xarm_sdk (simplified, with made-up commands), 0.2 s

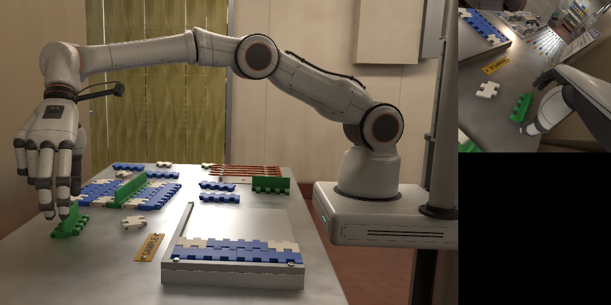R 726 307 66, -1 0 -100, -15 99 0, 114, tips 21 -1 177, 34 134 178, 9 134 178, -14 58 93, -30 56 85. Base. Camera 379 1085 315, 4 -98 -19, -100 -5 2
arm.set_servo_cartesian([726.4, 307.3, 66.1, -179.8, -0.4, -171.2])
arm.set_gripper_position(711)
arm.move_thumb(21.2, -1.2, 176.8)
arm.move_index(33.7, 134.1, 178.4)
arm.move_middle(8.8, 134.1, 177.9)
arm.move_ring(-13.9, 57.5, 93.4)
arm.move_little(-30.4, 55.6, 84.7)
base.move(0.0, 0.0, 0.0)

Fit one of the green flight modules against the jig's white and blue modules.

arm.set_servo_cartesian([725.8, 307.3, 61.9, -179.6, -0.4, -171.4])
arm.set_gripper_position(712)
arm.move_thumb(21.3, -0.3, 176.8)
arm.move_index(33.8, 134.3, 178.3)
arm.move_middle(8.8, 134.0, 177.9)
arm.move_ring(-13.9, 57.6, 93.1)
arm.move_little(-30.2, 55.9, 84.2)
